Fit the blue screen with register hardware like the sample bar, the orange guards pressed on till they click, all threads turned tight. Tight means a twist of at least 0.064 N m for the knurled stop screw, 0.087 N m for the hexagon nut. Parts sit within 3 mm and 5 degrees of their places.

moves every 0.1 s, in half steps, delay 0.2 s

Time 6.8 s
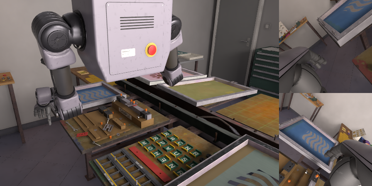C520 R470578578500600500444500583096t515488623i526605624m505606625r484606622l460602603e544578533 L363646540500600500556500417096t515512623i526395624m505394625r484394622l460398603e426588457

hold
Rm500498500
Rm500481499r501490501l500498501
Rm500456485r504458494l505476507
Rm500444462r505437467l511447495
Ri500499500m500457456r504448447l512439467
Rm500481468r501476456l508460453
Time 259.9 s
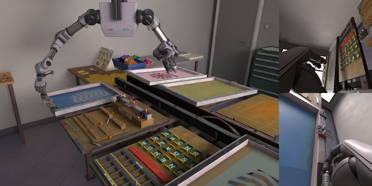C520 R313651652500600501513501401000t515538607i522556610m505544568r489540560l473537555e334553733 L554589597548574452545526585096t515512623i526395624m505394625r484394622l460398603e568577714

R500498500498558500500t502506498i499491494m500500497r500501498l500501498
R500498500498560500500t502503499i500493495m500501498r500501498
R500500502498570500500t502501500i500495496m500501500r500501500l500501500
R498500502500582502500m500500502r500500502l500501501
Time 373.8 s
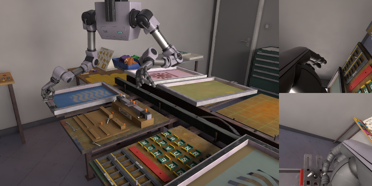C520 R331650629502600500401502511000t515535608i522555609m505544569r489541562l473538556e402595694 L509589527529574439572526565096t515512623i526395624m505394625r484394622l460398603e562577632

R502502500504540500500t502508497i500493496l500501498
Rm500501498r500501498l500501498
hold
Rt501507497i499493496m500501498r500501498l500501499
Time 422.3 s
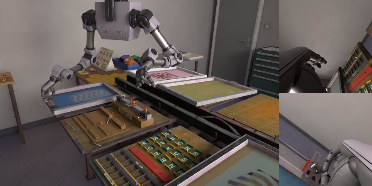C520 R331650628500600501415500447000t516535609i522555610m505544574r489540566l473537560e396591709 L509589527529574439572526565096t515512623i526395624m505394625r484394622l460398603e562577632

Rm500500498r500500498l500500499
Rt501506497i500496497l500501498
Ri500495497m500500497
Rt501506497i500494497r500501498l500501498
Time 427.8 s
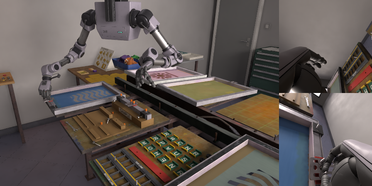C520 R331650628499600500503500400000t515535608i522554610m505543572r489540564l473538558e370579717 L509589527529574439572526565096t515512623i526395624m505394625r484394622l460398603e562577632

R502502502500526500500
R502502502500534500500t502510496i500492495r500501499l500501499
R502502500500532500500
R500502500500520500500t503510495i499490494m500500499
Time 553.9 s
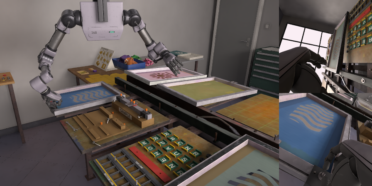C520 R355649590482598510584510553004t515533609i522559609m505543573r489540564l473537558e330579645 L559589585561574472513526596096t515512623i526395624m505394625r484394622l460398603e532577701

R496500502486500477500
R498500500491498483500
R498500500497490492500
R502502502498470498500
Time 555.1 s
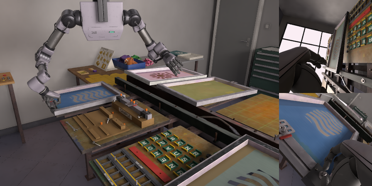C520 R355650591500600500568500573004t516533609i522560609m505544574r489540566l473538559e326576644 L559589585561574472513526596096t515512623i526395624m505394625r484394622l460398603e532577701

R500500500500530500500t500504500i500495500
R500502498500556500500t500500499i500499499
R498502500500592500500t501503498i500497498m500500499r500500499l500500499
R496502500500610500500m500500497r500500497l500500498
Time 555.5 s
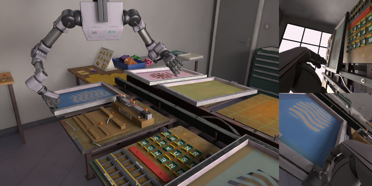C520 R355649590500600500586500551000t515536609i522556610m505544574r489540566l473538559e318569646 L559589585561574472513526596096t515512623i526395624m505394625r484394622l460398603e532577701

R496500500498608500500t501505498i500495498
R496500500498598500500m500500497r500500497l500500498
R496500500498594498500t501506497i500494497m500500497r500500497l500500498
R498502500498590498500t501507497i499493496m500500497l500500498
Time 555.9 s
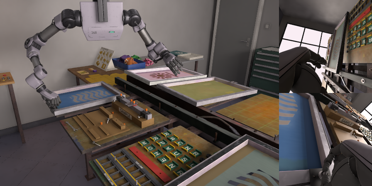C520 R354650590499600501599501485000t515536608i522556609m505544572r489540563l473538557e308554652 L559589585561574472513526596096t515512623i526395624m505394625r484394622l460398603e532577701

R498502502498590500500t501508497i499492496m500500497r500500497l500500498
R498502502500592500500t501508496i499492495m500500497r500501497l500500498
R498502502500592500500
R498502502498598502500t502509496m500500497r500501498l500501498
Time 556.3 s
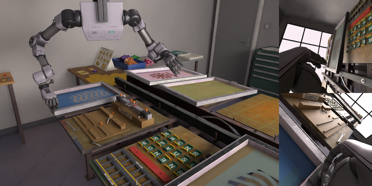C520 R354650590500600501570501429000t515536608i522556610m505544568r489540560l473538555e312554667 L559589586561574472513526596096t515512623i526395624m505394625r484394622l460398603e532577701

R500502502498610502500
R500502502498616502500m500501497r500501498l500501498
R500502502500620502500
R500502502500624502500
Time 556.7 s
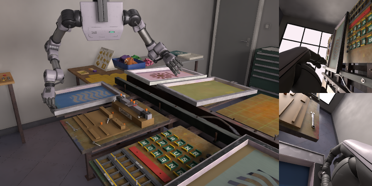C520 R353650591500600501507501400000t514536608i522555609m505544565r488541557l473538553e332566685 L559589586561574472513526596096t515512623i526395624m505394625r484394622l460398603e532577701

R500502502500624502500r500501499l500501499
R502502502500626502500
R504502500500624502500
R504502500502626502500
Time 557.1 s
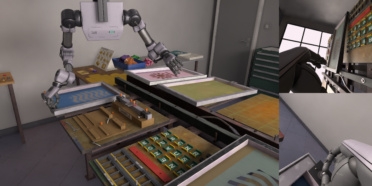C520 R353650591501600501430501429000t514536608i522555609m505545563r488542556l473539552e359579687 L559589586562574472513526596096t515512623i526395624m505394625r484394622l460398603e532577701

R504502500502626500500
R504500500502598502500
R502500500502552502500
hold
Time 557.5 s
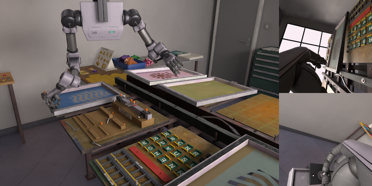C520 R354650592501600499400501508000t514536608i522555609m505545563r488543555l472540551e373590671 L559589586562574472513526596096t515512623i526395624m505394625r484394622l460398603e532577701

hold
Rt503506497i500494497l500501500
Rt502503499i500497499
R498502498500498500500t499500500i500499500l500499500
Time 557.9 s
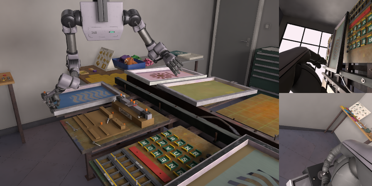C520 R354650592500600500405500530000t514536609i522555609m505545563r488543555l472540551e374592665 L559589585561574472513526596096t515512623i526395624m505394625r484394622l460398603e532577701

R496502496500472500500t499499500i500501500l500499500
R496502496500428500500
R496502500500394500500t501498500i500502500
R496500500500380500500i500502500
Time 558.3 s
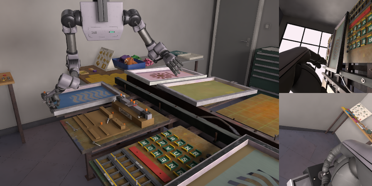C520 R354650591500600500403501524000t514536609i522555610m505545563r488543555l472539551e374592667 L559589585561574472513526596096t515512623i526395624m505394625r484394622l460398603e532577701

R496498498498380500500t500497500i500503500
R498498496498380500500
R498498496498380500500
R500498496498380498500t501500500i500501500m500499505r500498504l500499503
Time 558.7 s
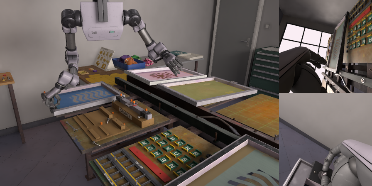C520 R353650591500600501414501448003t514533609i522558610m505545563r488543555l472539551e366584683 L559589586561574472513526596096t515512623i526395624m505394625r484394622l460398603e532577701

R502498496498378498500t501501500m500498507r500499505l500499504
R502498498498378498500m500498508r500499505l500499505
R502498498498384498500m500500506r500499506l500499505
R502498496500394498500m500501504r500499505l500499504
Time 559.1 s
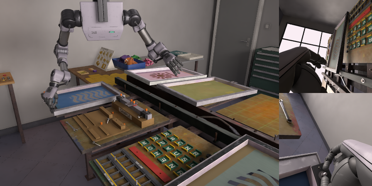C520 R353650590499600501482501402004t515532609i522560610m505544567r488541558l473539553e342571687 L559589586561574472513526596096t515512623i526395624m505394625r484394622l460398603e532577701

R502498496500404498500m500501503r500499504
R504498498500406498500l500500502
R502500498500410498500r500500501l500500501
R504500498502412498500r500500501
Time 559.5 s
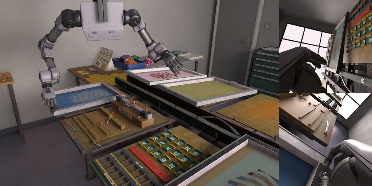C520 R353650590499600500555501416004t515533609i522560610m505544573r489541565l473537558e318558674 L559589586561574472513526596096t515512623i526395624m505394625r484394622l460398603e532577701

R504498500502412498500
R506496501502406498500
R506498503502400498500
R506498503502392498500
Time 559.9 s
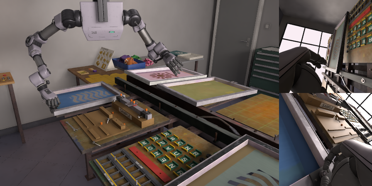C520 R354650589499600500593501464004t515533609i522560610m505544574r489540566l473537559e307552655 L559589585561574472513526596096t515512623i526395624m505394625r484394622l460398603e532577701

R504498502502382498500
R504498502502378500500
R504498502502388500500
R502498502502430500500
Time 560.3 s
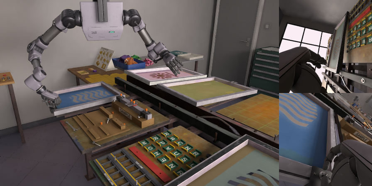C520 R354650590500600499593501537004t515533609i522560610m505544574r489540566l473537559e315565647 L559589586562574472513526596096t515512623i526395624m505394625r484394622l460398603e532577701

hold
R498500502502494502500
R500500500
hold
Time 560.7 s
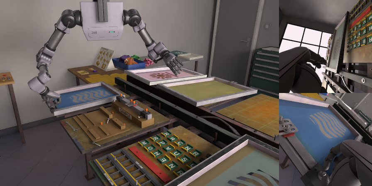C520 R355650590501600499562500579004t515533609i522560610m505544574r489540566l473537559e328578644 L559589585562574472513526596096t515512623i526395624m505394625r484394622l460398603e532577701

R500500500500502500500t501502500i500498500
R500500500500506500500t500505500i499495500
R498500500500510500500
R498500500500510500500t500499500i500495500
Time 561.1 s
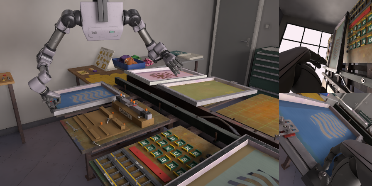C520 R355650590500600499562500579003t515533609i522559610m505544574r489540566l473537559e328578644 L559589585561574472513526596096t515512623i526395624m505394625r484394622l460398603e532577701

R500500502500518500500t500499500i500499500
R500502500500554500500t501502498i500497498m500500499r500500499
R496502498500590500500t501505498i500497498m500500497r500500497l500500498
R496500498500612500500i500496498
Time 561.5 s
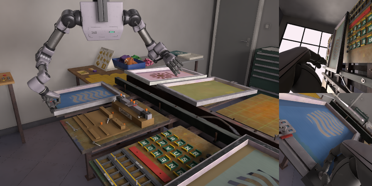C520 R355650590500600499568500573000t515534609i522554610m505544574r489540566l473537559e326576644 L559589585561574472513526596096t515512623i526395624m505394625r484394622l460398603e532577701

R496500498500616500500t501505498m500500497r500500497l500500497
R496500500500610498500t501506498i499494497m500500497r500500497
R496500500498600498500m500500497l500500498
R496502502498592500500t502507497i500493496m500500497r500500497l500500498
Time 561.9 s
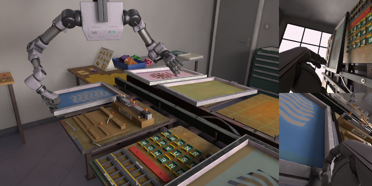C520 R354650590498600500599501511000t515535608i522555610m505544571r489540563l473538557e311559649 L559589585561574472513526596096t515512623i526395624m505394625r484394622l460398603e532577701

R498502502498588500500
R498500502498588500500t502508496i499491495m500500497r500501497l500500498
R498500502498592500500
R500500502498592500500m500500497r500501498l500501498
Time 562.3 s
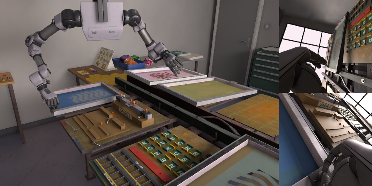C520 R353650589499600501585501448000t515536608i522555610m505544567r489540560l473538555e308552660 L559589585561574472513526596096t515512623i526395624m505394625r484394622l460398603e532577701

R500502502498594500500
R500502504500600500500t502509496m500501498r500501498l500501498
R500502504500610502500
R500502504500618502500
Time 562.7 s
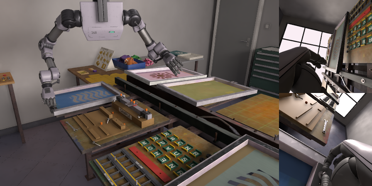C520 R353650590500600501536501407000t515536608i522555610m505544564r488542557l473538553e323561679 L559589585561574472513526596096t515512623i526395624m505394625r484394622l460398603e532577701

R502502504498622502500r500501500l500501499
R502502504498618502500
R502502504500620502500
R504502502502618502500
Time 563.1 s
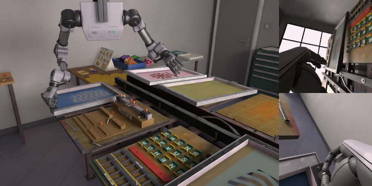C520 R353650591501600501459501409000t515536609i522555610m505545563r488543556l473539551e348574688 L559589586561574472513526596096t515512623i526395624m505394625r484394622l460398603e532577701

R504502502502622502500
R504502502502620500500
R506502503502618500500
R504500502502590502500
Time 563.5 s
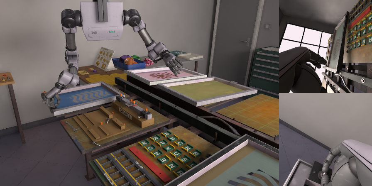C520 R353650591501600500405501470000t515535608i522555610m505545563r488543556l472540551e369586679 L559589586562574472513526596096t515512623i526395624m505394625r484394622l460398603e532577701

R504500500502546502500
hold
R500502500502502500500
hold
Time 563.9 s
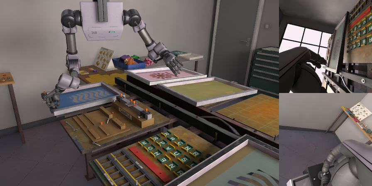C520 R354650592500600499405501530000t515536609i522555610m505545563r488543556l472540551e374592666 L559589585561574472513526596096t515512623i526395624m505394625r484394622l460398603e532577701

Rt502508496l500501500
R500500500500498500500t501504498i500496497
R498502498500494500500t500499500i500500501l500499500
R496502496500466500500i500501500l500499500
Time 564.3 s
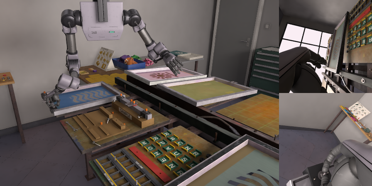C520 R354650592500600500405500531000t515536608i522555610m505545563r488543556l472540551e374592665 L559589585561574472513526596096t515512623i526395624m505394625r484394622l460398603e532577701

R496502496500424500500t500499500
R496500500500394500500t500499500i500502500
R496500500500384500500t500498500i500502500
R496498498498382500500t500497500i500503500
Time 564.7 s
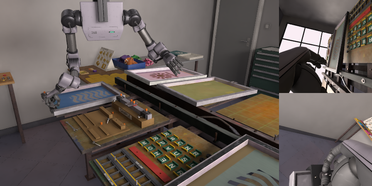C520 R353650591501600500400501495001t515534608i522556610m505545563r488543556l472539551e373591670 L559589585561574472513526596096t515512623i526395624m505394625r484394622l460398603e532577701

R498498498498378500500t500497500
R498498498498378500500
R500498496498378498500t501500500i500502500m500499504r500498504l500499503
R500498496498376498500t500502500m500500506r500497506l500499504
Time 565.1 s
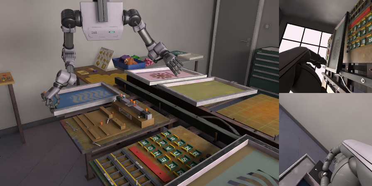C520 R353650591500600501436501424006t515531608i522559610m505545563r488543556l472539551e360581686 L559589586561574472513526596096t515512623i526395624m505394625r484394622l460398603e532577701

R502498496498382498500m500500506r500497507l500499505
R502498496498386498500t500502500m500500506r500499506l500499505
R502498496498394498500m500499505l500499504
R502498496500404498500m500499504l500500503
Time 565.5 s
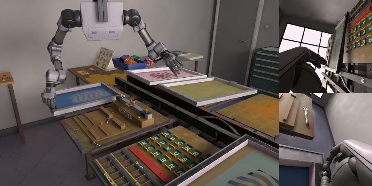C520 R353650590499600501516501401005t515532608i522560610m505545569r489540562l473538555e334567685 L559589586561574472513526596096t515512623i526395624m505394625r484394622l460398603e532577701

R504498498500406498500r500500501
R504498498500410498500r500500501l500500501
R504498500502410500500
R504498500502412500500
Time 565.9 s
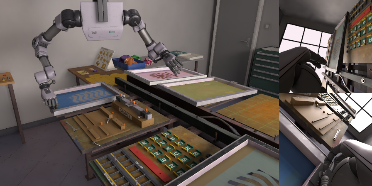C520 R353650589499600500574500433004t515533608i522560610m505543574r489540565l473538559e313555669 L559589586561574472513526596096t515512623i526395624m505394625r484394622l460398603e532577701

R506498501502406498500
R506498501502398498500
R506498501502390498500
R504498502502382498500
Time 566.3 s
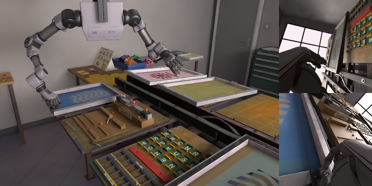C520 R354650589499600499600501491004t515533608i522560610m505543574r489540566l473537559e308553652 L559589585562574472513526596096t515512623i526395624m505394625r484394622l460398603e532577701

R504498502502380500500
R502498502502392500500
R502498502502436500500
hold
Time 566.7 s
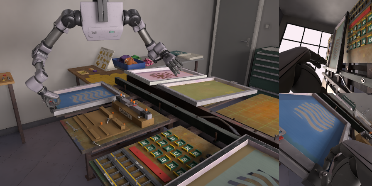C520 R355650590500600498575501566004t515533608i522560610m505543574r489540566l473537559e320571645 L559589585562574472513526596096t515512623i526395624m505394625r484394622l460398603e532577701

R498500502502496502500
hold
hold
R500500500500508500500t500502500i500497499
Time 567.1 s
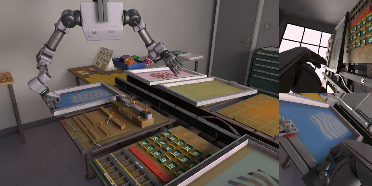C520 R354650590500600499561500579004t515533608i522560610m505543574r489540566l473537559e328578644 L559589585561574472513526596096t515512623i526395624m505394625r484394622l460398603e532577701

R498500500500514500500t500505500i499494499
R498500500500514500500
R500500500500516500500t500499500i499495500
R500500500500548500500t501500499i500499499
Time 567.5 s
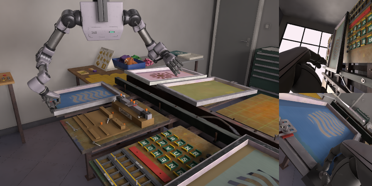C520 R354650590500600499566501575000t515536609i522556609m505543574r489540566l473537559e327577644 L559589585561574472513526596096t515512623i526395624m505394625r484394622l460398603e532577701

R498502498500586500500t501504498i500497498m500500499r500500499l500500499
R496500498500608500500t501505498m500500497r500500497l500500498
R496500498500614500500t501505498i500496498l500500497
R498500498500612498500t501506498i500494497m500500497r500500497
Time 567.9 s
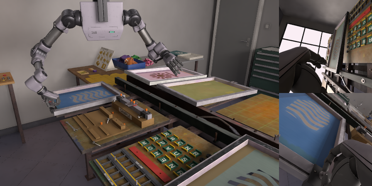C520 R354650590499600500591501542000t515535608i522556609m505543573r489540565l473537559e318569646 L559589585561574472513526596096t515512623i526395624m505394625r484394622l460398603e532577701

R498500500498602498500m500500497r500500497l500500498
R498500500498592500500t501507497i499493496m500500497l500500498
R498502500498588500500t501508497m500500497r500500497l500500498
R498502500498588500500t501508496i499491495m500500497r500501497l500500498
